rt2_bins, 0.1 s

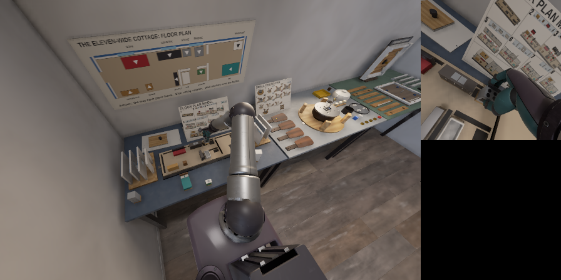R 678 -98 83, -14 11 -98, 99 3 -14, 25, tips 15 27 124, 24 67 125, 6 67 125, -10 42 56, -22 42 51. Base. Camera 15 126 943, 58 -22 -78, -36 -93 0

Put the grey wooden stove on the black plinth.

0 129 129 128 128 128 128 228 128 128 128 128 128 128 128 128 128 128 128 128 128 128 128 128 128 128
